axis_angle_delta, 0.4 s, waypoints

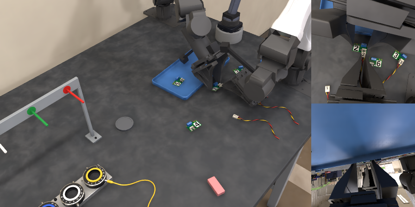R 262 149 13, -3 71 -70, -100 -4 0, 39. L 250 188 26, 1 -56 -83, -100 -5 2, 9. Camera 871 606 652, -45 -56 -69, -74 67 -5

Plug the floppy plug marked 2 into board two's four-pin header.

right rotation: -0.82 0.45 0.37 0.1; gripper: 2.9
left position: -0.1 -0.2 -0.1; rotation: 0.17 0.95 0.28 0.2; gripper: 0.0
